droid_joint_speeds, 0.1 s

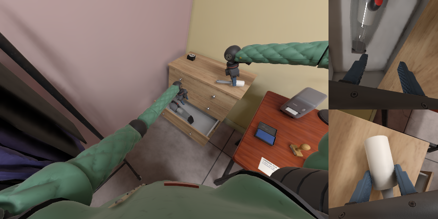R joints 109 64 -125 98 -97 94 -40, 721 -586 757, -21 -38 -90, -95 31 9, 42. L joints 45 -12 -44 50 45 -75 -100, 847 -306 470, -4 -45 -89, 67 -67 31, 58. Torso joints 489. Camera 139 -17 1243, 63 -7 -77, -12 -99 0

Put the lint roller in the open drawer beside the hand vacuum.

[0.11, 0.04, 0.10, 0.39, 0.08, 0.22, 0.26, 0.67, 0.00, 0.00, 0.00, 0.00, 0.00, 0.00, 0.00, 0.47, 0.000]
